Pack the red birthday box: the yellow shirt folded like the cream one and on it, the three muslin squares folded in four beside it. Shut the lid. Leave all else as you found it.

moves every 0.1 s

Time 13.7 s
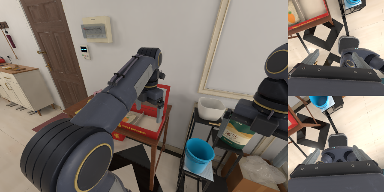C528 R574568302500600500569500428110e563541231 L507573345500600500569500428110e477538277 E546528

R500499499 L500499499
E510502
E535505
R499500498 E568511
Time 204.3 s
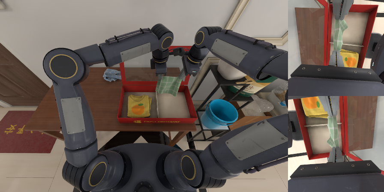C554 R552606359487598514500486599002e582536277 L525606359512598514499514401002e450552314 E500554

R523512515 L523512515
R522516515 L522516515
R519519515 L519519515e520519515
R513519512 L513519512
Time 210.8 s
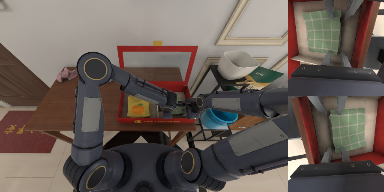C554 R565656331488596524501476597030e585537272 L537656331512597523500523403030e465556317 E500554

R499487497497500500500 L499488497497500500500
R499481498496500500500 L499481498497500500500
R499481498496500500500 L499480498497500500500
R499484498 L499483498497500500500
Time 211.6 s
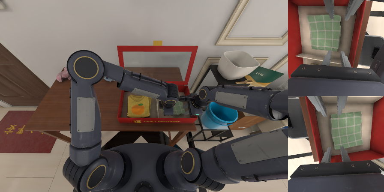C554 R565648330488598518501482598030e584535265 L537648330512598518500518402030e460555316 E500554

R499495499 L499495499
R499491499499500500500 L499491499499500500500
R499489499 L500489499
R499489499 L500489499
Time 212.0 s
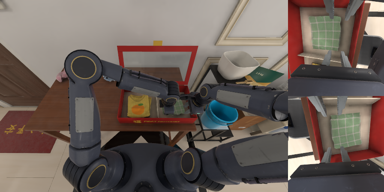C554 R565644330487598517501483599030e584535263 L537644330512598517500517401030e459554315 E500554

R499488499 L499488499
R499488499499500500500 L499488499499500499500
R499487500 L499488500
R499486500 L499487500
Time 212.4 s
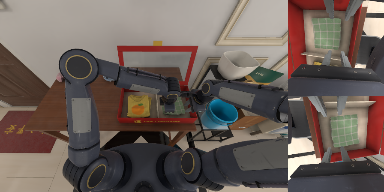C554 R565639330487598516501484599030e583534260 L537639330513598516500516401030e457552314 E500554

R499486499499499500500 L499486499
R499486499 L499485499499500500500
R499485500499500500500 L499485500
R498485500 L499486500499500500500
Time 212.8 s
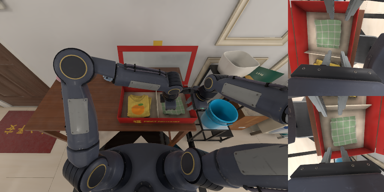C554 R565633330487598515500485599030e582534256 L537633330513598515500515401030e456551313 E500554

R498485500499502500500 L498486500499499500500
R498486500499504500500 L497486500499497499500e494498499
R498487500499507500500 L492487501499493499500e491497497
R497488500499509501500 L487487502499490498500
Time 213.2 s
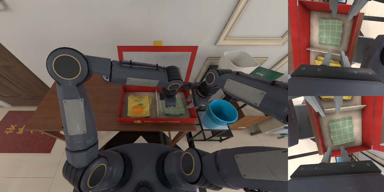C554 R564628331488598514508487599030e582534254 L535628331513598514507513401030e453550312 E500554

R496487501499511501500 L480487502499488498500
R495486502500512501500 L473486502499488498500
R494487503500513501500 L465487503499488498500
R493489502499513501500 L460488504499488498500
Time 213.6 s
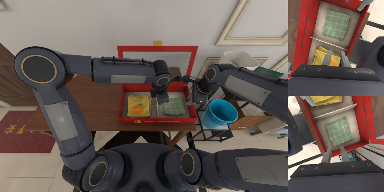C554 R562622332489598515526488596030e581534252 L522622332514598515525511404030e443545305 E500554

R493489503499513501500 L456488506499487498500
R493489503500513501500 L454488506499487498500
R493490504500513502500 L452490506499487498500
R493490504499513502500 L451491507499486498500
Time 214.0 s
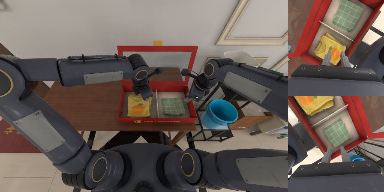C554 R559618334490598517545490589030e582534252 L502618336514598516544509411030e429540292 E500554

R493491504499513501500 L453492507499487498500
R493492504500513501500 L457494507499487498500
R493493504500514501500 L461495507499487498500
R494493504500516502500 L464496508499486497500
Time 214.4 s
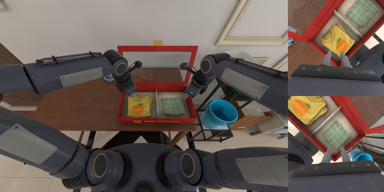C554 R556615336492598517562491578030e582534254 L485615339514597518561505421030e422537278 E500554

R494494504501517502500 L467496508500486497500
R494494504502516502500 L469497508500487498500
R495495504502516502500 L471497508500488498500
R495495504501515502500 L472497509500488498500
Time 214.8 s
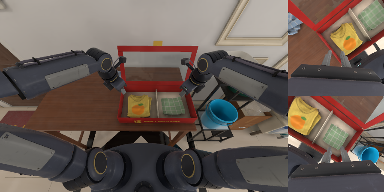C554 R554613338494598521580492560030e582534254 L472614343515597520575502434030e421536269 E500554

R495496504501514502500 L474497509500489498500
R495496504501514501500 L475498509500489498500
R496497503501513501500 L477498508500490498500
R496497503501511501500 L479498507501491498500
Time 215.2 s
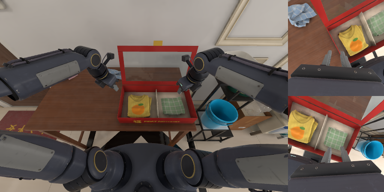C554 R552611340496597523590493543030e582534256 L461614347515596522585499447030e421536266 E500554

R496497503501510501500 L481499507501491498500
R496497502501510501500 L483499507500492498500
R497498502501509501500 L484499507500493499500
R497498502500508502500 L485499506500494499500
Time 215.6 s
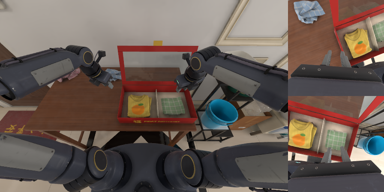C554 R551611341498597525595494531030e582534257 L455613350515596524590497456030e421536265 E500554

R497498502500508501500 L486499506500494499500
R498499502501507501500 L486499505500494499500
R498499502501507501500 L487499505500494499500
R498499501500506501500 L489499504500495499500
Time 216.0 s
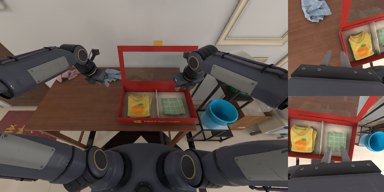C554 R550610343499597525598496519030e582534259 L448613353514596525594495465030e420536265 E500554

R498499501500504500500 L493500502
hold
L500499499
hold
hold
